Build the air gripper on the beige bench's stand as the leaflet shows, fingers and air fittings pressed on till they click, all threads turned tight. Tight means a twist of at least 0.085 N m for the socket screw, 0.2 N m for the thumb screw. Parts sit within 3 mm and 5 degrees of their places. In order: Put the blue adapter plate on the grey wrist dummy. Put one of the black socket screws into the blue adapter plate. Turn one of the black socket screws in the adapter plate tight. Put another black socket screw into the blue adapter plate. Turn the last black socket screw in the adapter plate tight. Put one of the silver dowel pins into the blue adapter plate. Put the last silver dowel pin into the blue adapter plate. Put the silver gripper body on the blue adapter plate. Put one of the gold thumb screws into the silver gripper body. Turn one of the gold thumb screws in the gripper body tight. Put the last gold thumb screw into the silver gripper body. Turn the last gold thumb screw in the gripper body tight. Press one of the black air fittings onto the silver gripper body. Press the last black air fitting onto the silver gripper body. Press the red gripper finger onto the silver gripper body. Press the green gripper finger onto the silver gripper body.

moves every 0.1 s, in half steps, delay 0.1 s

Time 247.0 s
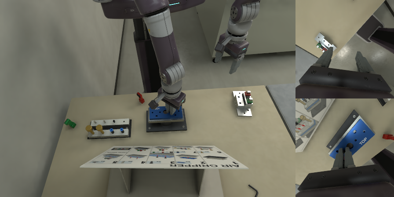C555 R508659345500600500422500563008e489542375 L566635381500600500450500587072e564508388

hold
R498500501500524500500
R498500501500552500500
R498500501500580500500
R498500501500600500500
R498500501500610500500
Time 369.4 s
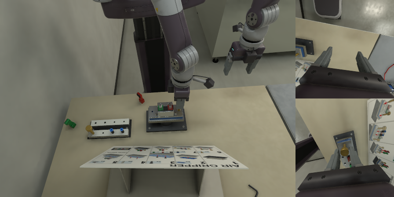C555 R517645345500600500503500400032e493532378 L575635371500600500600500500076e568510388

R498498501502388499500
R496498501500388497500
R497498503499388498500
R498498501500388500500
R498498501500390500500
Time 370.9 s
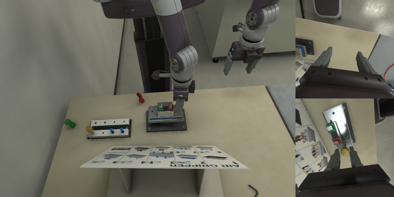C555 R517645345500600500502500600032e492532378 L575635371500600500600500500076e568510388

R497498503499410498500
R497498503499434498500
R498498501500464500500
R498498501500486500500
hold
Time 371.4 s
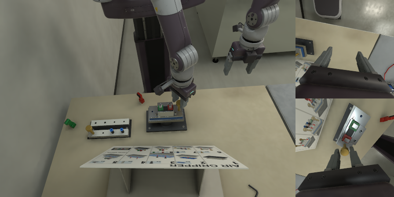C555 R517645345500600500436500577032e492532378 L575635371500600500600500500076e568510388

R497498503500502500468
R497498503500502500500
hold
hold
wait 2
R498498501500522500500
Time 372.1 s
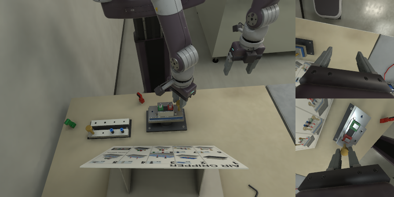C555 R517645345500600500435500576025e492532378 L575635371500600500600500500076e568510388

R498498501500546500500
R498498501500574500500
R498498501500594500500
R498498501498604501500
R498498501498606501500
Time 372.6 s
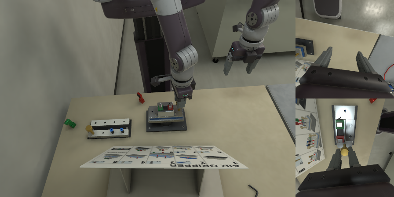C555 R517645345500600501490499599025e492532378 L575635371500600500600500500076e568510388

R498498501500606500500
R498498501499606498500
R498498501497606500500
R498498501498606501500
R498498501498606501500
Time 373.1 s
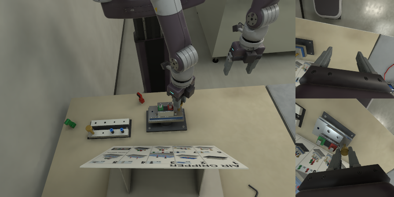C555 R517645345500600500577500564025e492532378 L575635371500600500600500500076e568510388

R498498501498606501500
R498498501498606501500
R498498501498604501500e503498495 Le498502501
R498498501498606501500
R498498501498606501500
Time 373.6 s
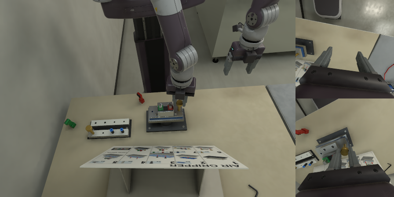C555 R517645345500600500596500473025e493532378 L575635371500600500600500500076e568510388

R498498501500608500500
R498498501500608500500
R498498501500608500500
R498498501499610498500
R498498501497610500500
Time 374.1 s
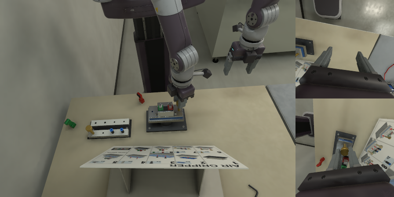C555 R517645345500600501532501405026e493532378 L575635371500600500600500500076e568510388

R498498501500606500500
R498498501500586500500
R498498501500564500500
R498498501498542501500
R498498501500526500500
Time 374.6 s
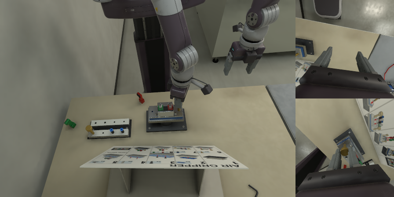C555 R517645345500600500458500409025e493532378 L575635371500600500600500500076e568510388

R497498503500516500500
R496498501500512500500
hold
hold
R497498503500502500510
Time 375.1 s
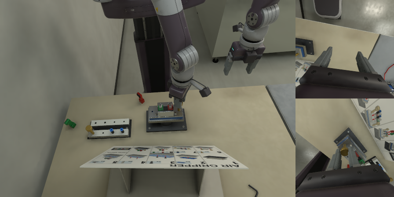C555 R517645345500600500449500414025e493532378 L575635371500600500600500500076e568510388

R497498503500502500507
hold
hold
hold
hold
R498488501
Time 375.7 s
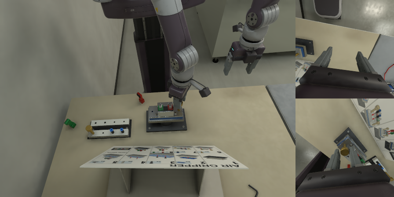C555 R517645345500600501448500414032e493532378 L575635371500600500600500500076e568510388

R497478500
R497474503
R497474503500496500500
R497484503500478500500
R498492501500454500500
